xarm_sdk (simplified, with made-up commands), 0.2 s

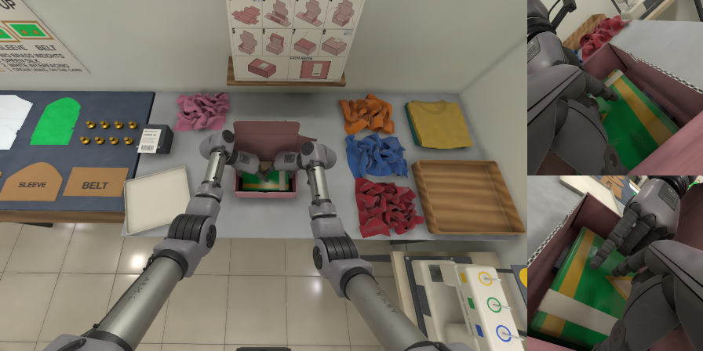R 540 -60 845, 4 17 -98, 19 97 18, 65, tips 15 -7 124, 26 103 125, 5 44 74, -11 40 66, -27 38 60. L 526 41 845, -3 -18 -98, 18 97 -18, 65, tips 15 7 123, 26 -103 125, 5 -44 74, -11 -40 66, -27 -38 60. Base. Head 0 69. Camera 216 0 1654, 36 0 -93, 0 -100 0
right.set_servo_cartesian([540.4, -60.3, 844.6, 169.8, 0.4, 169.0])
right.set_gripper_position(576)
right.move_thumb(15.2, -6.8, 124.0)
right.move_index(25.7, 102.9, 125.3)
right.move_middle(5.0, 43.6, 74.2)
right.move_ring(-11.3, 40.2, 65.9)
right.move_little(-27.1, 37.9, 59.6)
left.set_servo_cartesian([525.6, 40.7, 845.0, -169.5, 0.2, 169.6])
left.set_gripper_position(578)
left.move_thumb(15.3, 7.1, 123.3)
left.move_index(25.6, -102.8, 125.3)
left.move_middle(5.0, -43.7, 74.4)
left.move_ring(-11.3, -39.9, 66.1)
left.move_little(-27.0, -37.6, 59.7)
base.move(0.0, 0.0, 0.0)
head.move(0.0, 68.8)

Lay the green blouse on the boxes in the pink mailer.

right.set_servo_cartesian([540.6, -59.8, 844.8, 169.8, 0.4, 169.0])
right.set_gripper_position(563)
right.move_thumb(14.9, -5.6, 124.2)
right.move_index(25.2, 102.9, 125.4)
right.move_middle(5.0, 42.8, 74.0)
right.move_ring(-11.3, 40.4, 66.7)
right.move_little(-27.1, 37.9, 60.0)
left.set_servo_cartesian([525.8, 40.7, 845.2, -169.5, 0.2, 169.6])
left.set_gripper_position(566)
left.move_thumb(15.3, 5.0, 124.1)
left.move_index(26.0, -102.8, 125.5)
left.move_middle(5.0, -43.7, 74.5)
left.move_ring(-11.5, -40.2, 65.5)
left.move_little(-27.3, -37.3, 60.0)
base.move(0.0, -0.1, 0.0)
head.move(-0.1, 68.8)
